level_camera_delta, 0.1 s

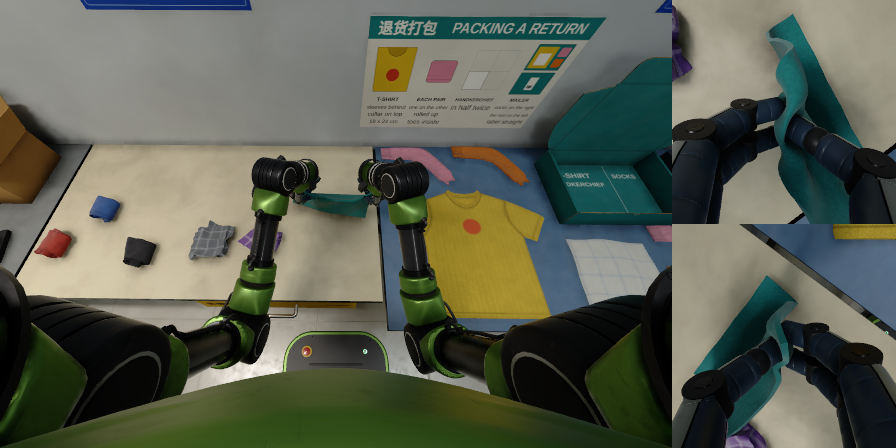R 96 636 432, 2 97 25, 62 18 -76, 0, tips 0 -6 146, 12 4 147, -12 5 147. L -89 665 455, -4 98 22, 69 -13 71, 0, tips 0 7 142, 12 -8 145, -12 -7 144. Base. Head 0 62. Camera 1615, 0 88 47, 100 0 0

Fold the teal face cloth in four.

R500518484501501500500t500530480i500477487m500477486 L499517484502500500500t500479488i500517492m500517492 B500500500 E501500
